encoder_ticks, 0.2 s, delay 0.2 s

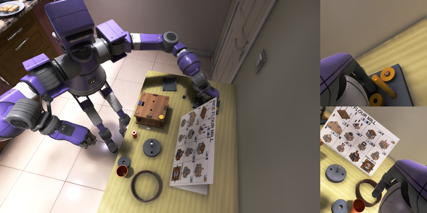R joints 137 69 -79 114 102 -77 12, 458 -215 1163, 0 0 -100, 80 61 0, 28, tips 15 17 124, 15 76 125, 6 44 74, -10 40 66. L joints 104 64 -89 79 51 -63 72, 590 481 892, 0 0 -100, -71 -70 0, 25, tips 15 -19 124, 15 -74 125, 6 -43 74, -10 -41 66. Torso joints 420. Base. Camera 831 -182 1786, -40 38 -83, 68 74 1
3605,2830,1148,3347,3208,1169,2187,28,15,17,124,15,76,125,6,44,74,-10,40,66,3227,2779,1041,2943,2623,1335,2862,25,15,-19,124,15,-74,125,6,-43,74,-10,-41,66,420,0,0,2048

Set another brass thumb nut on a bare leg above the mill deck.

3605,2830,1148,3347,3208,1169,2187,28,15,17,124,15,76,125,6,44,74,-10,40,66,3226,2780,1043,2942,2628,1333,2864,14,15,-26,124,15,-65,126,6,-43,74,-10,-41,66,420,0,0,2048
